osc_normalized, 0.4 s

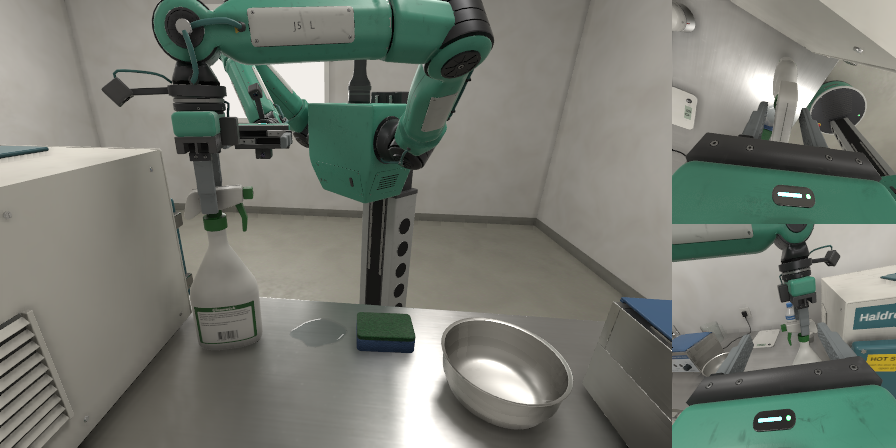R 545 259 314, 58 82 -1, 82 -58 0, 94. L 666 361 252, 0 1 -100, -47 -88 -1, 46. Camera 806 821 388, -58 -73 -36, -78 62 1

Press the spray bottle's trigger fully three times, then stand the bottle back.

[0.000, 0.000, 0.000, 0.000, 0.000, 0.000, -0.71, 0.002, 0.002, 0.004, -0.002, 0.003, 0.000, 0.99]
